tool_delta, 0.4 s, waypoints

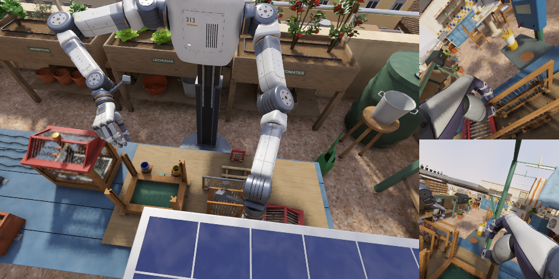R -274 578 411, 45 76 -47, -3 -51 -86, 29, tips 15 24 125, 24 69 126, 6 69 125, -10 40 66, -21 39 59. L 125 743 126, 0 100 0, 11 0 99, 12, tips 15 -33 124, 24 -60 125, 6 -60 125, -10 -40 66, -21 -40 59. Base. Camera 923, 2 81 59, 100 -3 0

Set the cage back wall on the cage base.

R500500500500500500499i500500500m500500500r500500501l500500500 L500500500500500500488t500495500i500508500m500508500r500500500l500500500 B500500500
